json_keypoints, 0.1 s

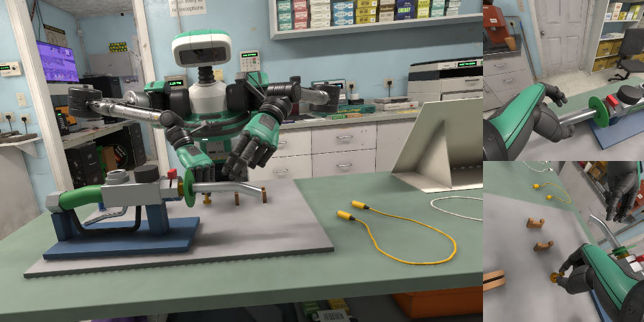R 504 3 58, -1 0 -100, 75 66 -1, 0, tips 15 37 124, 16 57 125, 7 45 63, -10 42 56, -22 42 51. L 677 89 170, 2 -60 -80, -100 6 -7, 46, tips 15 -16 124, 24 -78 125, 6 -78 125, -10 -40 66, -21 -39 60. Base. Camera 1233 111 329, -97 0 -26, 2 100 -9
{"right": {"points": [505.4, 2.6, 177.7, 496.5, -3.4, 57.7, 511.5, 9.8, 57.6], "thumb": [14.5, 36.9, 124.4], "index": [15.9, 56.9, 125.3], "middle": [6.9, 45.3, 62.9], "ring": [-9.7, 42.3, 56.0], "little": [-22.1, 41.7, 50.9]}, "left": {"points": [674.8, 160.7, 265.9, 644.3, 91.0, 167.4, 710.4, 86.7, 172.3], "thumb": [14.8, -16.3, 124.3], "index": [23.6, -77.7, 125.1], "middle": [6.4, -77.7, 125.1], "ring": [-10.0, -40.2, 66.4], "little": [-21.1, -39.0, 59.7]}, "base": [0.0, 0.0, 0.000]}

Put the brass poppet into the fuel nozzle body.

{"right": {"points": [511.8, -3.6, 208.3, 502.5, -9.5, 88.4, 518.3, 3.6, 88.3], "thumb": [15.9, 49.8, 119.7], "index": [17.8, 44.7, 120.7], "middle": [6.8, 45.4, 62.9], "ring": [-9.8, 42.4, 55.9], "little": [-21.7, 41.7, 50.8]}, "left": {"points": [674.7, 160.8, 265.9, 644.1, 91.0, 167.4, 710.3, 86.7, 172.4], "thumb": [14.8, -15.8, 124.4], "index": [23.6, -77.7, 125.0], "middle": [6.4, -77.8, 125.0], "ring": [-9.9, -40.3, 66.7], "little": [-20.8, -39.0, 59.6]}}
